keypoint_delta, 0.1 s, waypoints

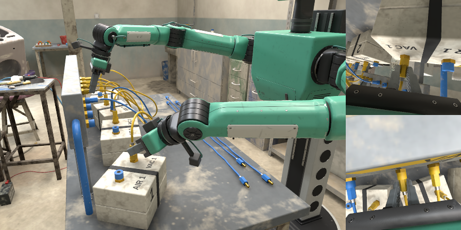R -311 264 958, -32 94 -12, -34 0 94, 15. L -103 332 605, -71 57 42, -50 1 -86, 15. Base. Camera 1270, 0 36 93, 100 1 0

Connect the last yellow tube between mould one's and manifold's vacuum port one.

R500500500507500485496500515 L500498500493499487508499513 B499500500
